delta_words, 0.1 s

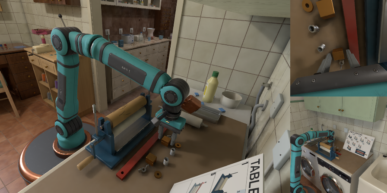R 122 464 469, 0 100 0, -82 0 58, 47. Base. Camera 510, 3 49 87, 100 -7 0

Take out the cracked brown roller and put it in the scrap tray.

R up 6 B500500500
